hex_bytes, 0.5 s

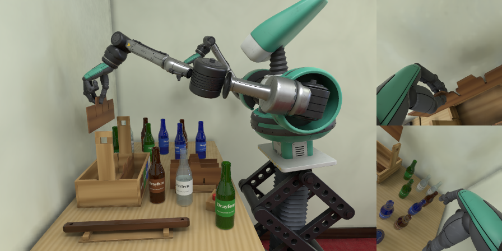R 8 38 1355, 0 100 0, -100 0 -3, 96, tips 15 -12 123, 23 106 124, 6 106 125, -10 40 66, -21 39 60. L -322 99 879, -1 100 5, 100 1 6, 0, tips 15 -38 124, 24 -52 125, 7 -53 125, -11 -43 56, -22 -42 51. Base. Camera 1238, 0 21 98, 100 1 0

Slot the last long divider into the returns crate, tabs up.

8008008008008008000008008008008008008008008008008008008008008008008327C4D2980180A7ECFFF800800800800800800800800800800800800800800800800800800
